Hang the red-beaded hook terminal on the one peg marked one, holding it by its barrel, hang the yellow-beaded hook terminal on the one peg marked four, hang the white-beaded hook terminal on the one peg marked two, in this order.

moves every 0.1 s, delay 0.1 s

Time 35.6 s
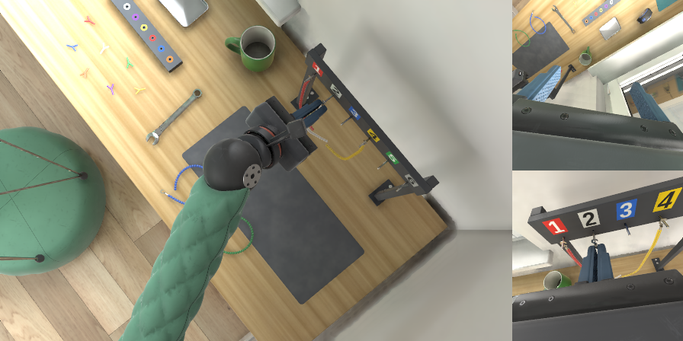C583 R529722304567550554563500422003e428698164 L469656368500600500511500599110e359595433

R503499502
R501499501
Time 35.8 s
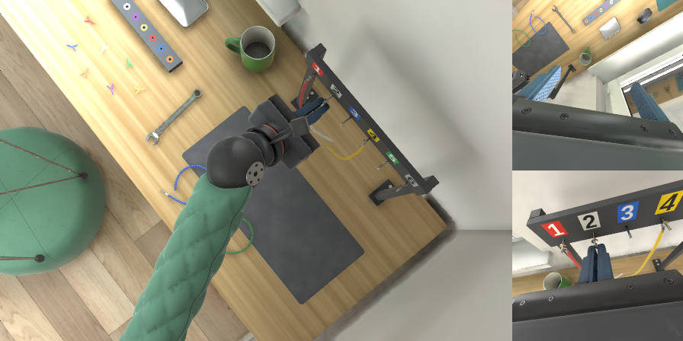C583 R530722304567550554563500422003e429698165 L469656368500600500511500599110e359595433

R500499500
R499499500
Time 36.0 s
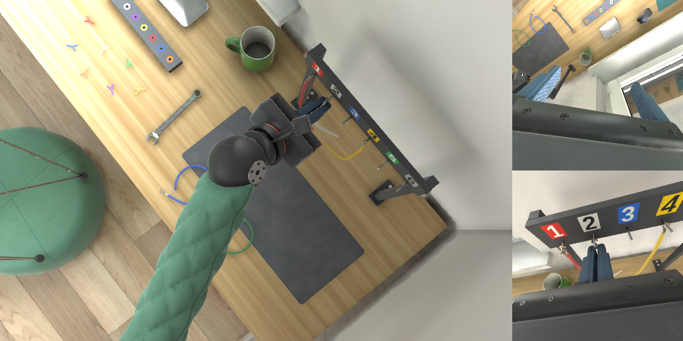C583 R531722305567550554563500422003e429698166 L469656368500600500511500599110e359595433

hold
hold
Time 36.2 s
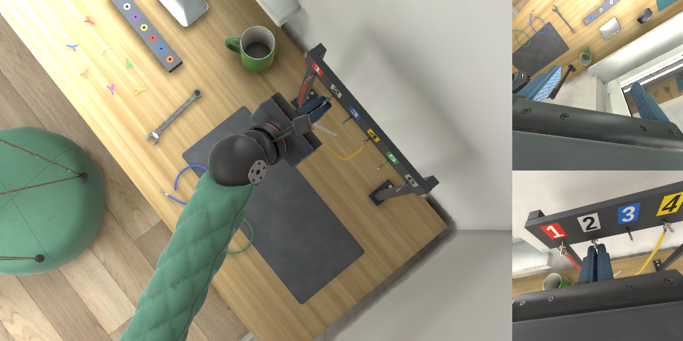C583 R531722305567550554563500422003e429698166 L469656368500600500511500599110e359595433

hold
hold
